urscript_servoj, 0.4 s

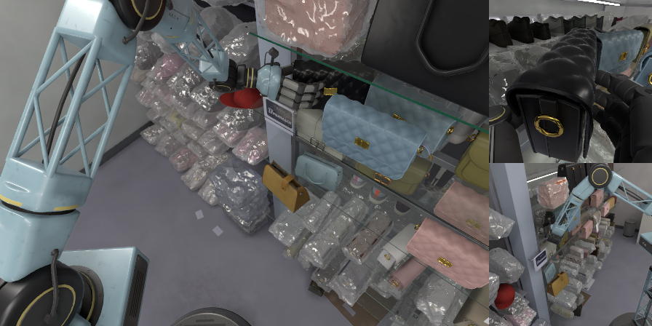R joints 26 54 4 96 76 -71 59, 694 -548 612, -3 -98 -21, -100 4 0, 63, tips 0 -45 175, 30 40 178, 0 41 178, -30 41 178. Torso joints 886. Camera -61 -403 1241, 60 9 -80, -1 -99 -12
servoj([0.4556, 0.9468, 0.0676, 1.6674, 1.3229, -1.2431, 1.0328])
rq_move(149)
set_thumb([0.000, -0.045, 0.175])
set_index([0.030, 0.040, 0.178])
set_middle([0.000, 0.041, 0.178])
set_ring([-0.030, 0.041, 0.178])
set_torso([0.886])

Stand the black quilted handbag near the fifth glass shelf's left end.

servoj([0.3939, 0.9959, 0.0906, 1.5526, 1.5003, -1.4030, 0.9563])
rq_move(174)
set_thumb([0.000, -0.021, 0.170])
set_index([0.030, 0.024, 0.175])
set_middle([0.000, 0.030, 0.175])
set_ring([-0.030, 0.024, 0.175])
